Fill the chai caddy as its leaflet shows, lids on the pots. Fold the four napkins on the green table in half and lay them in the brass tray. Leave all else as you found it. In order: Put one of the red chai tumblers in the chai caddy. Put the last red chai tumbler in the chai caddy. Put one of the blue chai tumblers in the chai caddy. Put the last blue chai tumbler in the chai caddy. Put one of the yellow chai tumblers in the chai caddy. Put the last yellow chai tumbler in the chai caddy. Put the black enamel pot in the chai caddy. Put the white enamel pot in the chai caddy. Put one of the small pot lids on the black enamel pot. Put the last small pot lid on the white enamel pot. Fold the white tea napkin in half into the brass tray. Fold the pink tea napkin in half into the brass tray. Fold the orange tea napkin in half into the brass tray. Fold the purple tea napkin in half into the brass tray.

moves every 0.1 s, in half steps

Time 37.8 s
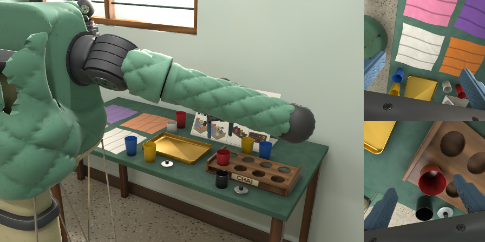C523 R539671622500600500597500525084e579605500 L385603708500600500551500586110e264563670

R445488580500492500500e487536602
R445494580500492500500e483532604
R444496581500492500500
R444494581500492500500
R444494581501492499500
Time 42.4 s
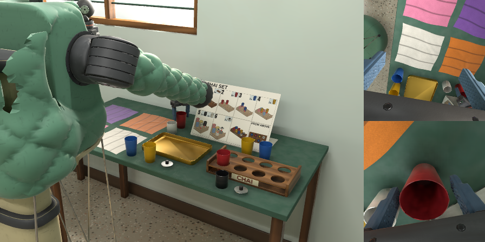C523 R498698734500600500583500555069e515619609 L385603708500600500551500586110e264563670

hold
R500496497501500501495
R500496497
R501496496500500500495
hold
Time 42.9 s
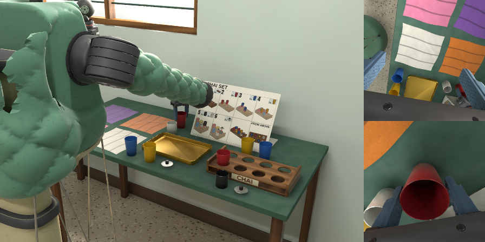C523 R498698734500600500583500555060e516619609 L385603708500600500551500586110e264563670

R500496497500500500495
hold
R500496497500500500495
hold
hold
R500482497
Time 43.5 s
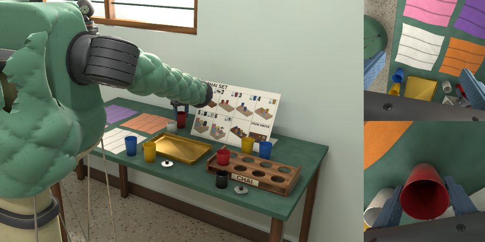C523 R498698734500600500583500555059e515619609 L385603708500600500551500586110e264563670

R500464497
R501440496
R501424496
R500412497
R500410494e503462514
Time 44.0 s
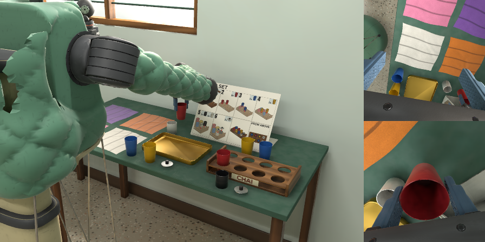C523 R498682734500600500583500555059e520614608 L385603708500600500551500586110e264563670

R499414480500502500500e516466504
R499424463
R498450438499504501500
R494476418499506501500
R492494408499506501500
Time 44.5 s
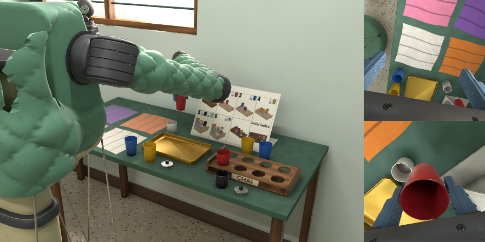C523 R497667722501600501585499553059e534611599 L385603708500600500551500586110e264562670

R492496408499506501500e542522449
R492498405499506501500e540520448
R494496407499506501500e538520448
R499498409499504501500e535518448
R511498412499504501500
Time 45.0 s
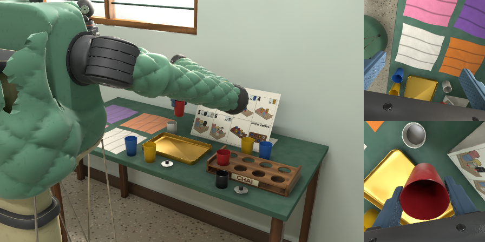C523 R495666698500600501588499548059e548616582 L384603708500600500551500586110e264563670

R531498417499506501500
R550500426500508500500
R563502432500508500500
R567502434499506501500
R567500437499506501500
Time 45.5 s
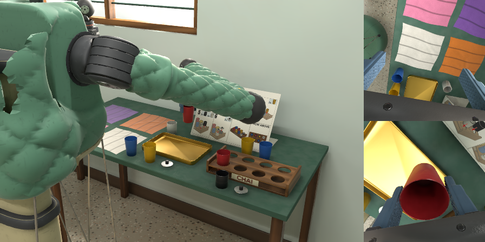C523 R508666679500600501590500543059e560617563 L385603708500600500551500586110e264563670

R567498437500506500500e533490441
R565500435500506500500e532488439
R568500435500506500500e530488438
R567500437500506500500
R568498438500508500500
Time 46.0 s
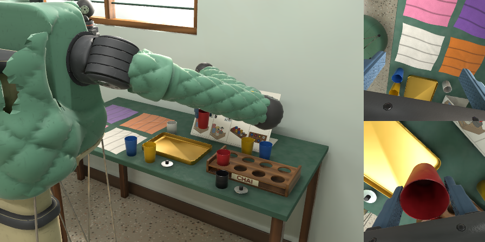C523 R526667663500600501593500538059e570614543 L385603708500600500551500586110e264563670

R566498438500508500500
R565500435500506500500
R567498437500506500500
R566498438499506501500
R567500437497506500500
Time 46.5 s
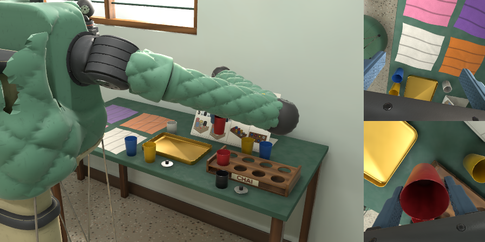C523 R544667647499600500595500532059e576610524 L385603708500600500551500586110e264563670

R567500437499506499500e515476443
R564498437500506500500
R564498437500506500500
R566500438500506500500
R566500438500506500500
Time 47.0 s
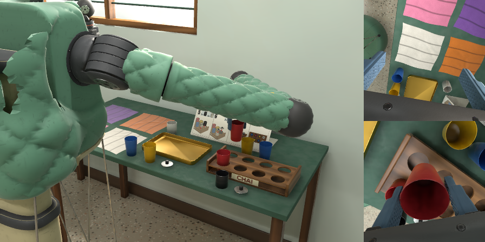C523 R562668630500600500596500527059e580602505 L385603708500600500551500586110e264563670

R560512441500506500500
R553530448500506500500
R533552468
R514566485
R501558496
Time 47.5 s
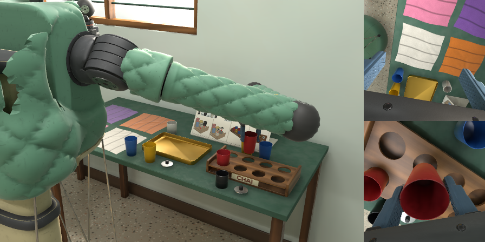C523 R573678620499600500597501523059e580602495 L385603708500600500551500586110e264563670

R499540499
R499518499
hold
hold
hold
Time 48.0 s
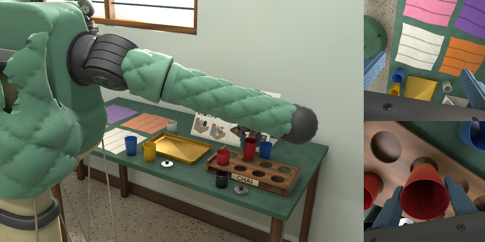C523 R573684620500600500597500523059e579604495 L385603708500600500551500586110e264563670

hold
hold
R499502501e501504517
R497506503
R497512503501502499500
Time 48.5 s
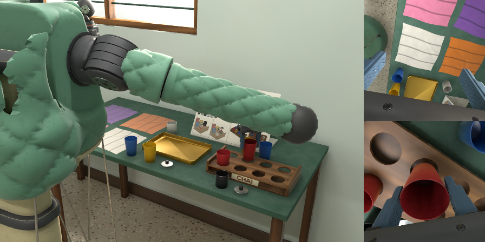C523 R573685621500600500597500523059e580603496 L385603708500600500551500586110e264563670

R497520500
R499524499
R499524499
R499524499
R499522499
